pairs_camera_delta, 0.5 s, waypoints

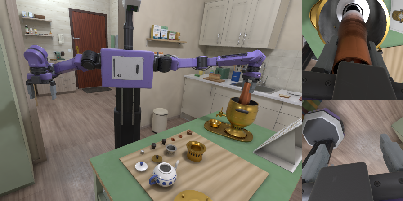R -564 -21 827, -6 94 34, -99 -2 -13, 94. L 637 -69 1047, -6 94 34, 27 34 -90, 51. Base. Camera 578, 6 -94 -34

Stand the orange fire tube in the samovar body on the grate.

R: position x=-1 y=+0 z=+0 | L: position x=-5 y=+54 z=+20 rotation rx=+0.0 ry=+0.0 rz=+0.1 grip=-21 | base forward=+0 left=+0 turn_left=+0.0
